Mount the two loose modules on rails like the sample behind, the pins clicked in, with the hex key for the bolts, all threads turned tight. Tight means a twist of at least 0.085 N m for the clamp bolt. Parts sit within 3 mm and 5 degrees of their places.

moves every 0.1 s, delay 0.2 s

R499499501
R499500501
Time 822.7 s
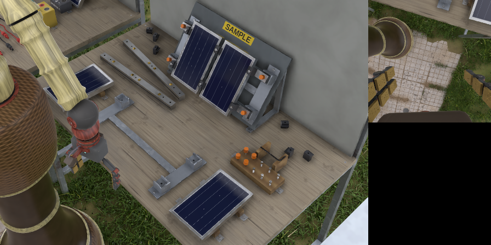C548 R431802468500600499587500451132e379653512

R499505501e502508499
R499513501e501516499
R499520501e502522499
R499523500e503524497
R499523500e503524497
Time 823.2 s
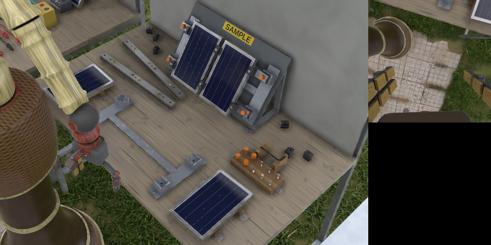C548 R431806468500600500587500451132e379656511

R499522501e503523498
R499518501e501521499
R499517501e501520500
R499517501e501521499
R499519501e502522499
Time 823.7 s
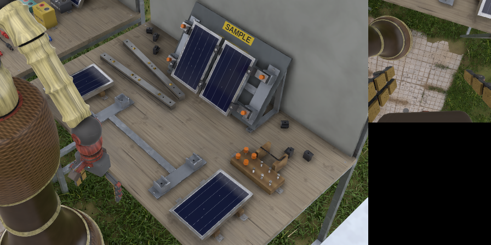C548 R431819468500600500587500451132e380668511

R499520500e502522499
R499519500e502522499
R500518501e501521499
R500517501e501520500
R499513501e499518501
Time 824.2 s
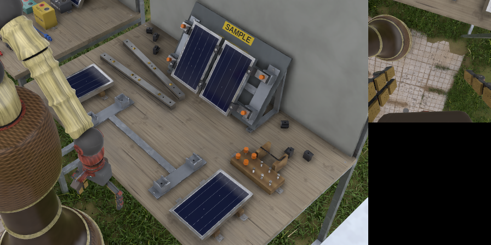C548 R431829468500600500587500451132e380680511

R499506501e499512501
hold
hold
hold
hold
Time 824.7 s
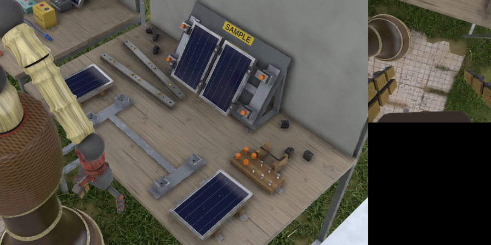C548 R431835468500600500587500451132e379686512

R499499502500500500460
R500500513500497500460
R501500528500494500460
R502501545500491500500
R504502556500489500500
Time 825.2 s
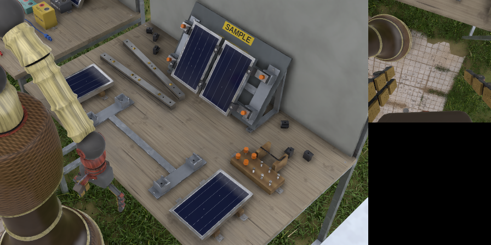C548 R431835470500600500588500452132e379686513

R504502562500488500460
R504502563501488500460
R503503563501488500460
R504502562501487499460
R504502562501487500467
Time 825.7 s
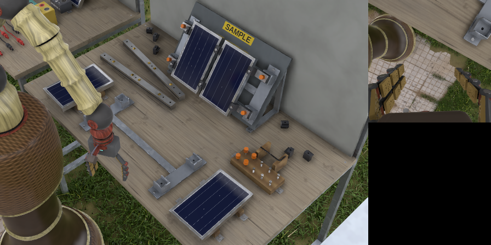C548 R434837503500600499596500473098e379683527

R504502562502488500500
R504503562502487500500
R503503562502487500500
R503502562502487500500
R504502562502488499500
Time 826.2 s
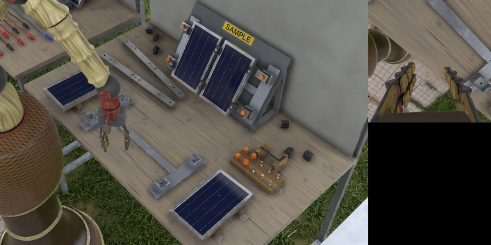C548 R436839537500600498600500496060e381682543

R505502562501488499500
R504503562501487500500
R504503562502487500500
R505502562502487500500
R504502562502487500500
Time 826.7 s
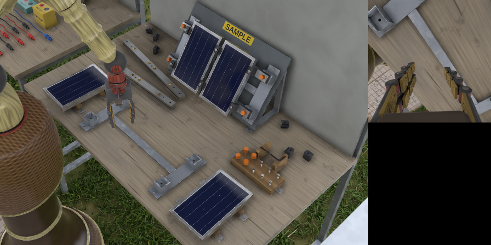C548 R439841571500600498598500520060e384684559

R504502562502488500500
R504502562502488500500
R505502562501487500500
R505502563501487500500
R504502563502487500500
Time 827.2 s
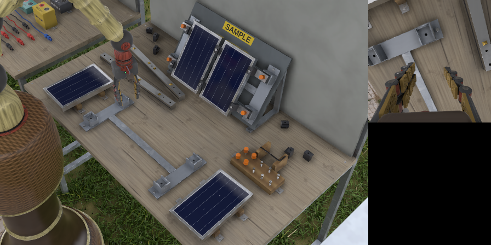C548 R441843605500600499591500542060e387688576

R505502563502488500500
R504502562501488500500
R504503561501487500500
R504504556502488500500
R503510538502492500500
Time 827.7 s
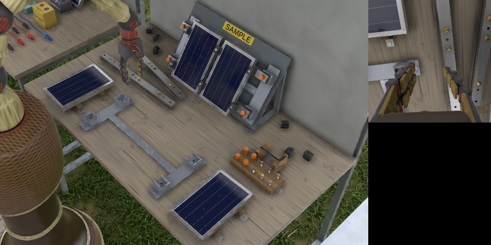C548 R444845639500600499578501562060e389697594

R502514520501496499500
R500510507
hold
R499498499501500500500
hold
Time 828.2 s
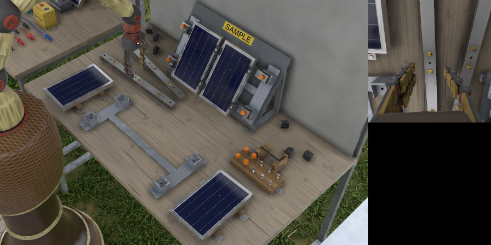C548 R445851654500600499571500570060e392705605

hold
hold
hold
R499497499
hold
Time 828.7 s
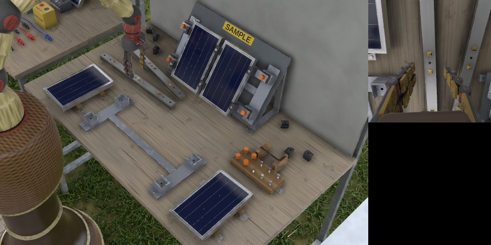C548 R445851654500600500571500570060e392705605

hold
hold
R497504501
R496511502
R496516503
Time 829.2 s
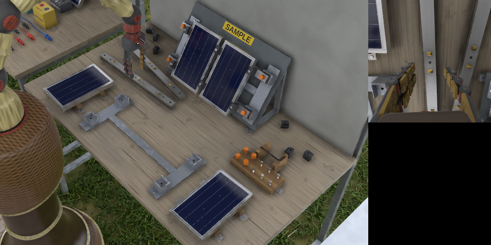C548 R445850653500600500571500570060e392705605

R497517503
R498519501
R499520500
R499516499
R498510498
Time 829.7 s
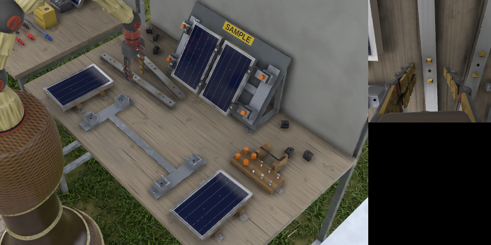C548 R444860655500600499571500570060e394710608

R499503499
hold
hold
R499498500500500500460
R499499500500500500460
R499499499500500500460
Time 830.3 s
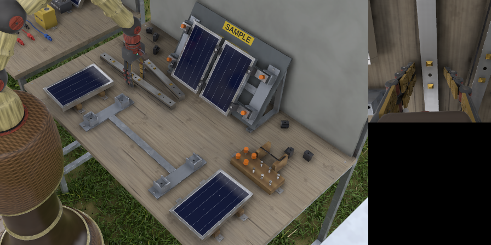C548 R444865655500600500571500570060e396714610

R499498499
R499498499501500500460
R499498500500500500460
R499498499500500500460
R499498500500500500467
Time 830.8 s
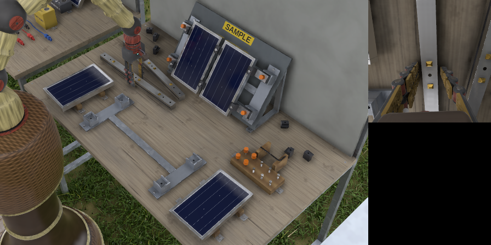C548 R444865655500600500571500570042e396714610

hold
hold
hold
hold
R499485499
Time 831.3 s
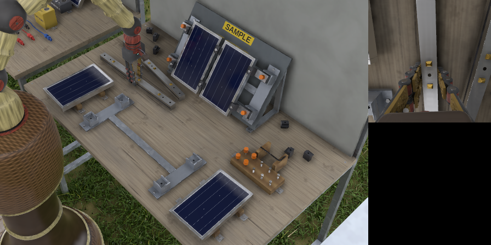C548 R444865655500600500571500570030e396714610

R499470497
R500455488
R498451473
R497464456
R496481443500501500500
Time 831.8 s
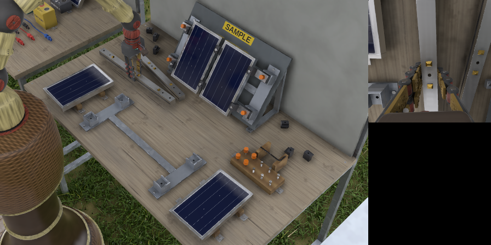C548 R444855653500600500571500570030e393707605

R497493437
R498494438499501500500
R497495437
R497494437499501500500
R496494437
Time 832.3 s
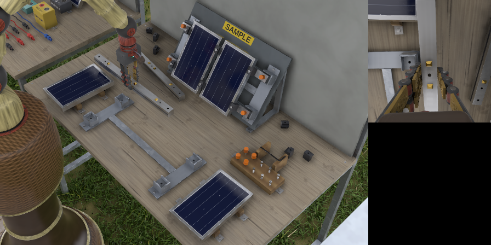C548 R443845623500600501572499569030e389694587

R496494436499501500500
R496494437499502500500
R496495437
R497495437
R497494437
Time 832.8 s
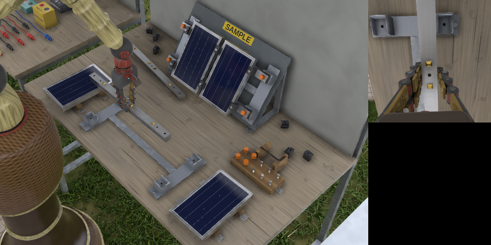C548 R441843589500600501573500568030e387687569

R497494438499501500500
R497496443
R498501458499501499500
R499506475
R499505489
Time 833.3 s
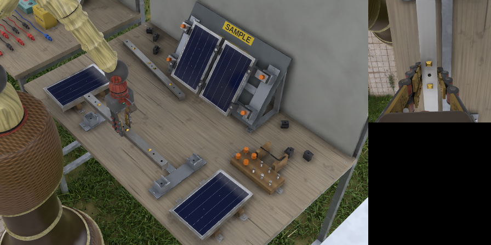C548 R440842559499600501574500568030e385685552

hold
hold
hold
R499503500500500500500
R499509501
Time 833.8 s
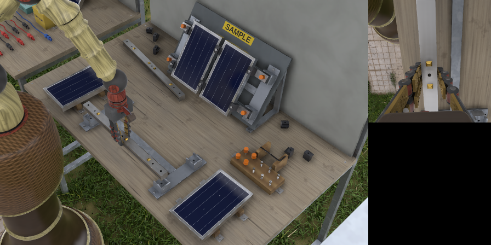C548 R440845549500600500574500567030e387686549

R499513502
R499512501
R498510500
R498509499500500500500
R498507499
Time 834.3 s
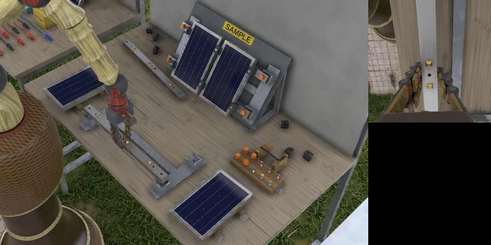C548 R440851550500600500574500567030e391690550

R499505500
R499504500
R499504500
R499505499
R499504499
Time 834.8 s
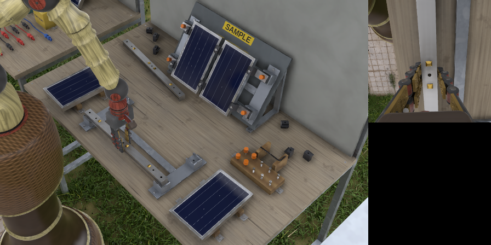C548 R440856550500600499574500567030e395693550

hold
hold
R498501499499500499520
hold
hold
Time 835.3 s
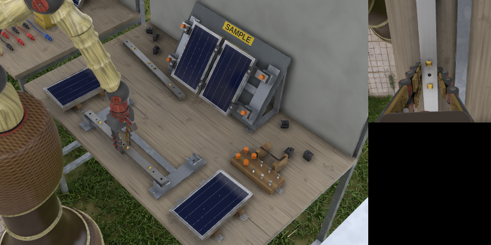C548 R440858550499600501574500567030e396694550

hold
hold
hold
hold
hold
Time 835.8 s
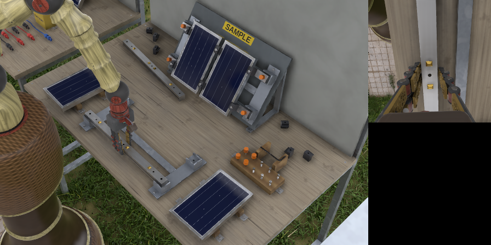C548 R440858550499600500574500567037e397695550

R499498500
R499498500
R499491500
R499478500
R501469511500500500510
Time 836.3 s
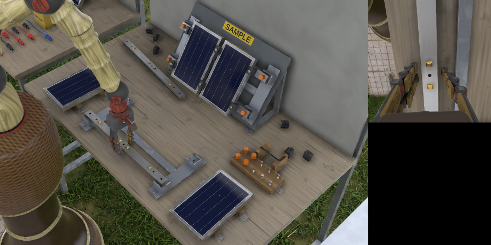C548 R440858550500600500574500567050e396695550

R504469531500501500500
R508478548
R510490558500502500500
R511498562501502500500
R510500563501502501500
